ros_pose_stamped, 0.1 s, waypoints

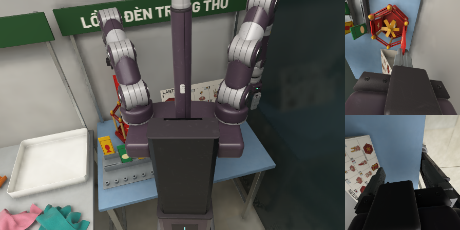R 261 -310 379, 0 0 -100, -93 -38 0, 94. L 486 376 383, -1 0 -100, 97 23 -1, 3. Base. Camera -637 -10 1140, 72 6 -69, 4 -100 -5
right_pose: {position: {x: 0.2608, y: -0.3104, z: 0.3787}, orientation: {x: -0.830, y: 0.557, z: 0.000, w: 0.001}}
right_gripper: {position: 0.0940}
left_pose: {position: {x: 0.4860, y: 0.3760, z: 0.3833}, orientation: {x: -0.620, y: -0.785, z: 0.002, w: 0.004}}
left_gripper: {position: 0.0028}
base: {forward: 0.0000, left: 0.0000, turn_left: 0.000}

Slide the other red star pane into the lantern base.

right_pose: {position: {x: 0.2595, y: -0.3098, z: 0.3791}, orientation: {x: -0.830, y: 0.557, z: 0.000, w: 0.001}}
left_pose: {position: {x: 0.4978, y: 0.3731, z: 0.3747}, orientation: {x: -0.609, y: -0.793, z: 0.002, w: -0.001}}
left_gripper: {position: 0.0000}
base: {forward: 0.0004, left: 0.0003, turn_left: -0.001}
